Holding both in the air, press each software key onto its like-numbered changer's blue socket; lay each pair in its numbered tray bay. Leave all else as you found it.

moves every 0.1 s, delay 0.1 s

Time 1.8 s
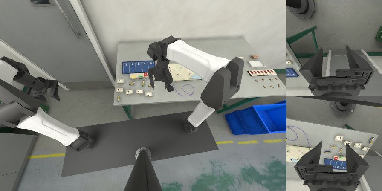C564 R527629323500600500401500486075 L360639309499600500401499487075

hold
L506501503501502499500
L515502507502506499500
L528505512504510497500
L541508517505515496495
L552511521506519495500
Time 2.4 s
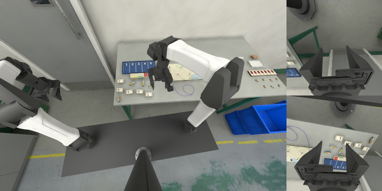C564 R527629323500600500401500486075 L365640311500600502400500492075

L559512524507522494496
L563513525507523493500
L565513525507523493500
L566513525507524493500
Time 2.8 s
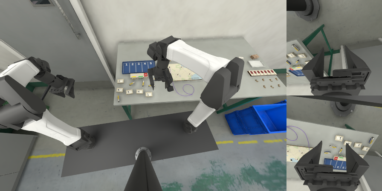C564 R527629323500600500401500486075 L384645318509599508402507516066

L567514525507524492500
L566515524506524492500
L564515523506523493500
R499499502501500503500 L564515524506523493500
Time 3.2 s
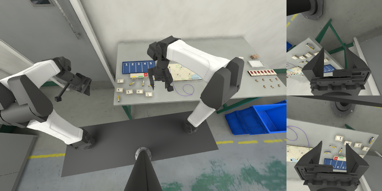C564 R527629323500600500401500486075 L406650327520597512411513543066

R497497505502500508489 L565515526507523493500
R492495512505500517500 L566515525506523493500
R488492519508501526484 L567515525506524493500
R483490525511501533500 L568514526507524492500
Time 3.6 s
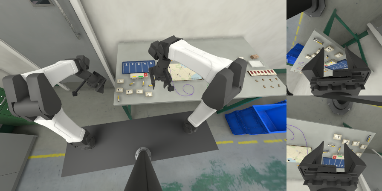C564 R526629324494600501401494486064 L425653335530594513425515564066

R481488526511500535487 L568514526508524492500
R481487526511500536500 L567513525507523492500
R481486526511500536500 L565513524507523493500
R482485526511500537500 L564513523506523493500
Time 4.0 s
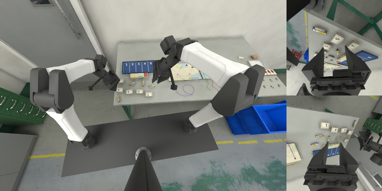C564 R519625334453587515412455484036 L451659344543590510450515585066

R482485526512500537500 L565513523506524493500
R483486526512501537500 L567514523506524493500
R483488526511501537500 L567514523506524493500
R486489521509500532500 L565515521506523493500
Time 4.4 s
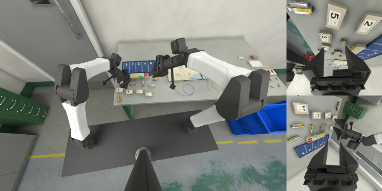C564 R513621343422557526438425476036 L472663352552585504476511596066

R490491515507499525500 L561515520506522493500
R495494508504499515500 L553514517505520494500
L546512514504517495500
L535510511503513496500
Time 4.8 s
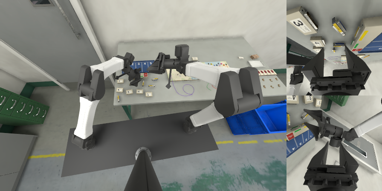C564 R509617350408527530464413468036 L493667360559581496502504600066

R500502500499500501500 L526508507502510497500
L516506504
hold
hold
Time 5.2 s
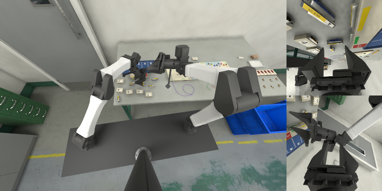C564 R509617350408525530466412467036 L503669363561579491514500599066

hold
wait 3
L505504500500502499500
L508508500500502498500
L507514499
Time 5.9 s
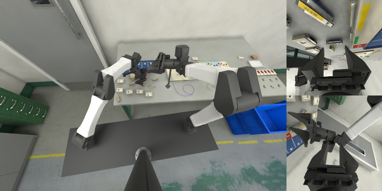C564 R509617350408525530466412467036 L504670364561579491515500599066

L505518498499501499500
L502518498499501499500
L501516498
L501512497
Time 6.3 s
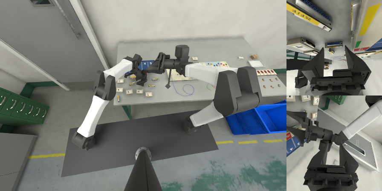C564 R509617350408525530466412467036 L505674364563577490516499599066

L500508498499501500460
L502506497499501500460
L501505498499500500460
L500504499499500500490
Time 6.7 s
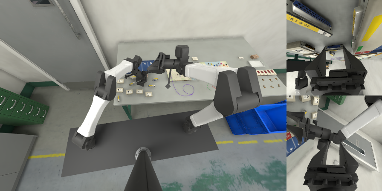C564 R509617350408525530466412467036 L506676364562577490517499599054

L500504499499500500490
L502496499500501500490
L502487500500500499500
L500482500
L499479497500499499500
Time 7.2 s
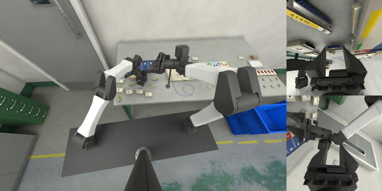C564 R509617350408525530466412467036 L505674364563577490516499599054

L496477496501497498500
L493476496503496497500
L489478495505495495500
L487480492506494494500
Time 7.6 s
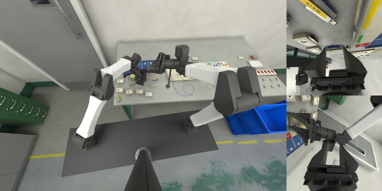C564 R509617350408525530466412467036 L504668362564577493513498599054

L484482488507493494500
R500503499 L483482484507492494500
R495506496499498500500 L482481482507492493500
R490510494499496500500 L481480480508491493500
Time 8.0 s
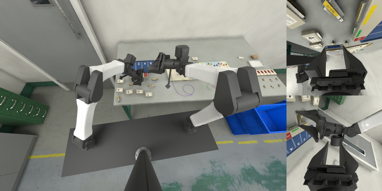C564 R509617350408525530466412467036 L499663359569573503506491599054

R481518490499493501500 L478478479509490492500
R473526488500490501500 L475476478510489492500
R463536485501487500500 L473475476510488491500
R456542483501485500500 L473474475511488490500
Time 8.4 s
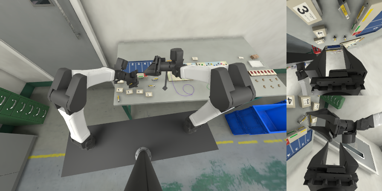C564 R502623347406524522469412465036 L490655352574564520491480598054

R456542483501485500500 L473473473511488490500
R462536486501487501500 L475473473511488490500
R472526490501491501500 L484475478509490492500
R481518492501493501500 L495479483507493494500
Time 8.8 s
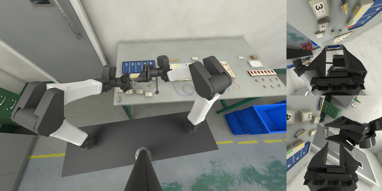C564 R489636343403524509474412460036 L483648344577553536477471593054

R489510495 L503487493503496496500
R495505497500498500500 L508493498
hold
L504498500500500500500
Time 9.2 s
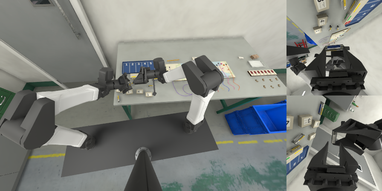C564 R485640341403523504477412458036 L483643340577547543470468590054

hold
hold
hold
R497504498499500499500
R496507496498501499497
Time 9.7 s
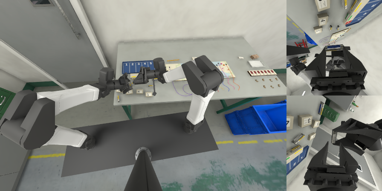C564 R485640340403523504477412458036 L483643340577548543470468590054

R493508496
R491508496499502500500
R488506497500501500500
R486504497
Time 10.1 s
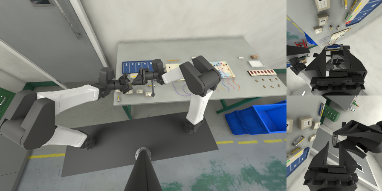C564 R482642340403524505476412460033 L483643340577548543470468590054

R488503498500500500500
R490503499
hold
hold
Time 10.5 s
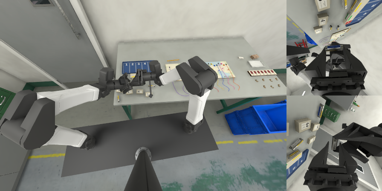C564 R479643339403524505476412460033 L483643340577548543470468590054

hold
R498499501501500500467
hold
hold
